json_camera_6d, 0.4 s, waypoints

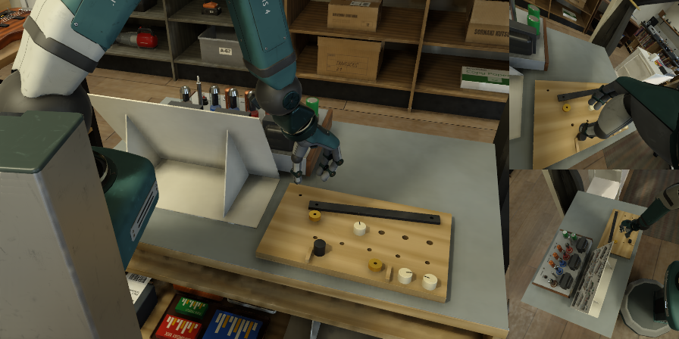R 112 11 982, -11 80 59, 90 -17 40, 40, tips 15 19 124, 24 74 125, 6 74 125. Base. Camera 767, -3 -81 -59
{"arm": {"position": [0.112, 0.011, 0.982], "rotation": [-0.424, -0.575, 0.699, 0.899, -0.174, 0.402], "gripper": 0.040, "thumb": [0.015, 0.019, 0.124], "index": [0.024, 0.074, 0.125], "middle": [0.006, 0.074, 0.125]}, "base": [0.000, 0.000, 0.000]}

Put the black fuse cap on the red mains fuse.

{"arm": {"position": [0.131, 0.092, 0.971], "rotation": [-0.265, -0.621, 0.738, 0.955, -0.064, 0.290], "gripper": 0.040, "thumb": [0.015, 0.019, 0.124], "index": [0.024, 0.074, 0.125], "middle": [0.006, 0.074, 0.125]}, "base": [0.000, 0.000, 0.000]}
